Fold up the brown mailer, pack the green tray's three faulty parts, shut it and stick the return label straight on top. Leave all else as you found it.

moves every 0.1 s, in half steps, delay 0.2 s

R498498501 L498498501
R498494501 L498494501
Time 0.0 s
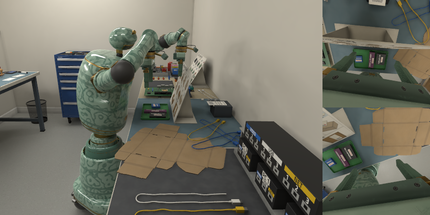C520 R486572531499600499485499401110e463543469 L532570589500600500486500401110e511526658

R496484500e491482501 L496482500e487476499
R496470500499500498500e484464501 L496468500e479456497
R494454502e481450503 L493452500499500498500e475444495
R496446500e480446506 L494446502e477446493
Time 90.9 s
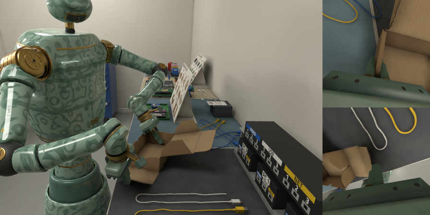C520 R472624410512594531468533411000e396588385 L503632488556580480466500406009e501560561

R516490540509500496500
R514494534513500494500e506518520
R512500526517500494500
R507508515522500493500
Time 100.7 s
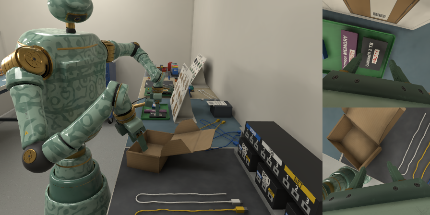C520 R481601429528592526558505419060e410593396 L498627575500600500496500400077e459537626

R500498500 L500516519
L501514516
hold
L500512500
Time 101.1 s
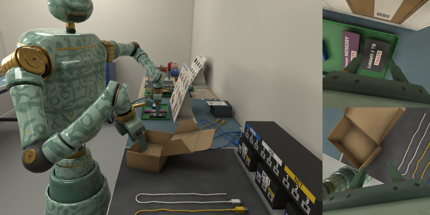C520 R481601429528592526558505419060e410593396 L498629578500600500496500400074e458537626

L499522498
L499524498
L500518500
L500510500
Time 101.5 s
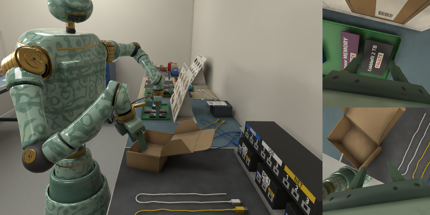C520 R481601428528592526558505419060e410593396 L498633578500600500496500400074e460538625

hold
hold
L498500501500500500494
hold
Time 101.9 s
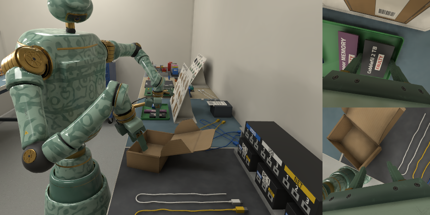C520 R481601428528592526558505419060e410593396 L498634578500600500496500400074e461538625

L499500498498500501494
hold
hold
hold
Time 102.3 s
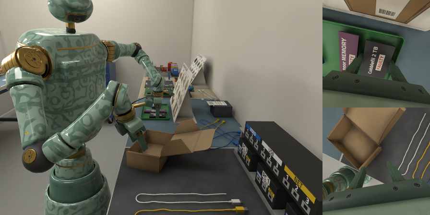C520 R481601429528592526558505419060e410593396 L498634578499600500496500400069e461538625

L499496498
L499478498
L499456498
L499432491
L500420478
L506430451
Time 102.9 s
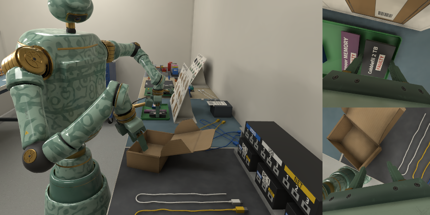C520 R481601429528592526558505419060e410593396 L498628578499600500496500400069e457536627

L509448425
L511464405
L510472396e590496447
L510474394
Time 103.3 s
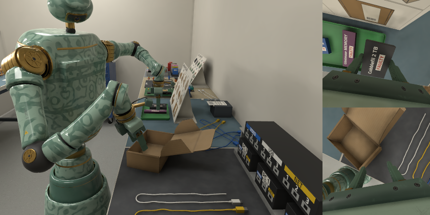C520 R481601428528592526558505419060e410593396 L500615565499600500496500400069e465536623

L513474394
L510474394
L510474394
L511474391
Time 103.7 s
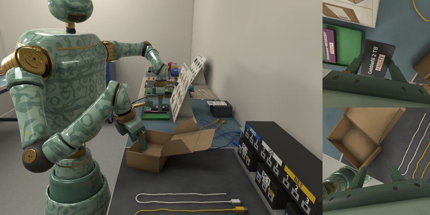C520 R481601428528592526558505419060e410593396 L502610543499600500496500400069e484534608

L512476393500502500500
L507478393500504500500
L500482393499506498500
L490494395499514498500
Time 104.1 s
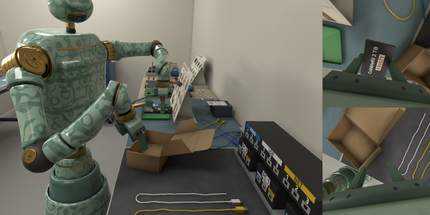C520 R481601428528592526558505419060e410593396 L505605520499600501495501400069e498531587

L479506397498520501500
L470514398498524501500
L467516397497526499500
L465518397499526498500
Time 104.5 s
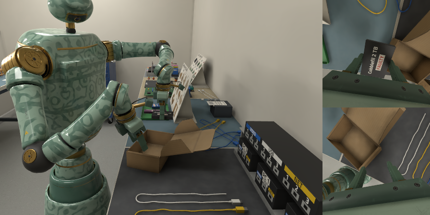C520 R481601428528592526558505419060e410593396 L502605497499600501485500401069e505532565

L465520397499522498500
L466520398499516498500
L466518406
L477510441498504501500
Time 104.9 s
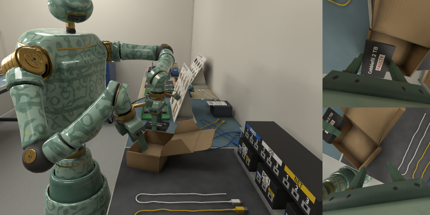C520 R481601428528592526558505419060e410593396 L495609475500600501468501405069e505536542

L493502481
L501500502
L502500503
hold
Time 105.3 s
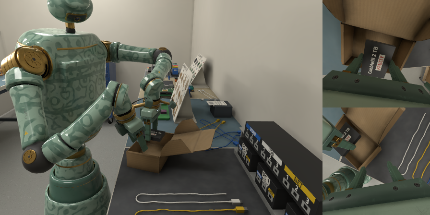C520 R481601428528592526558505419060e410593396 L491611464499600500466500406069e503537534

hold
hold
hold
L499498503
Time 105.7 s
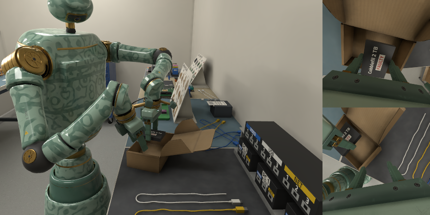C520 R481601428528592526558505419060e410593396 L491611464499600500466500406069e503537534

hold
L499498503
hold
hold
L498536501
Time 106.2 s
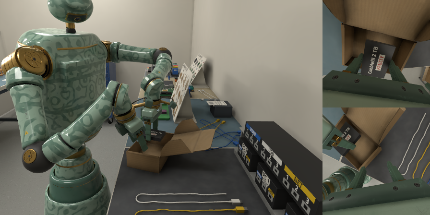C520 R481601428528592526558505419060e410593396 L491611465499600500466500406069e503537535

L500576500
L500596500
L500588500
L498566501
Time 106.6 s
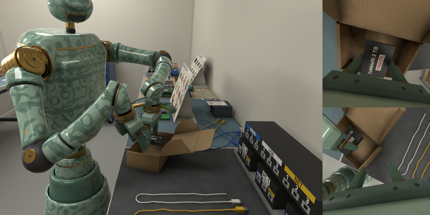C520 R481601428528592526558505419060e410593396 L491621465499600500466500406069e502546533

L498540501
L500520500
L500510500499500498514
L500504500
